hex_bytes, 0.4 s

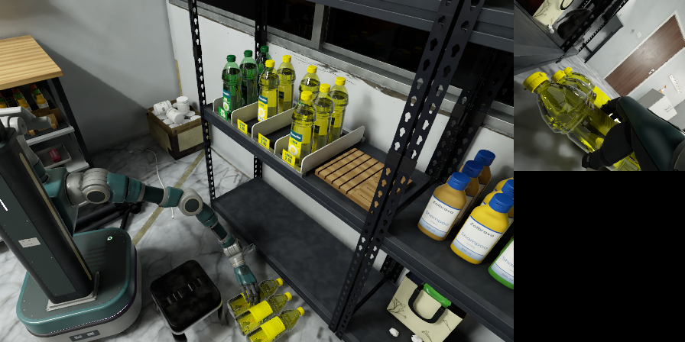R -4 1316 726, 13 87 -48, 47 -48 -74, 82, tips 15 0 125, 21 96 126, 4 97 126, -12 96 122, -28 96 106. Base. Camera 1360, 1 64 77, 100 -1 0

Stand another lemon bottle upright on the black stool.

7FF7FC8048008008002F48007737F08008407F18017777FB8007C47FF80777F81D800800800
